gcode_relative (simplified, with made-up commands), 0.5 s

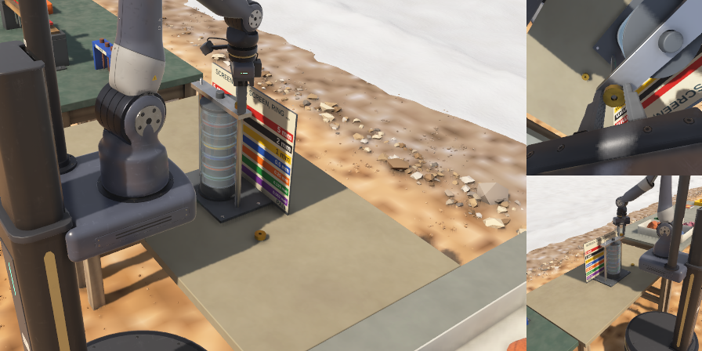R 373 60 310, 1 0 -100, 48 88 1, 28. Base. Camera -413 -1075 975, 51 67 -53, 81 -58 5

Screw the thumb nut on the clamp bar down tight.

G91 G1 X-0.3 Y-0.1 Z0.7 A-0.1 B0.5 C-59.1 S20.1
